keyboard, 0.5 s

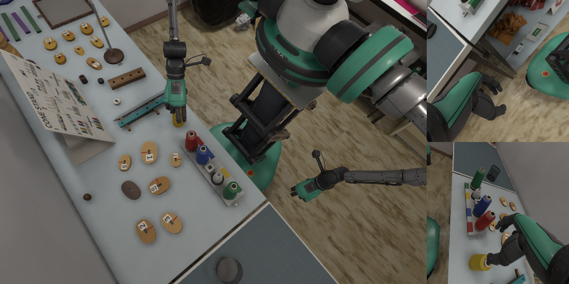R -60 767 468, 1 100 1, 2 0 -100, 61, tips 15 8 125, 24 85 126, 6 85 126, -10 41 66, -22 39 59. L 452 982 234, 30 94 14, 86 -33 37, 30, tips 15 -24 124, 24 -69 125, 7 -69 126, -10 -40 66, -22 -39 59. Base. Camera 1698, 7 91 41, 100 -7 0

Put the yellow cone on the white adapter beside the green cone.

R> a20 f19 w28 q1
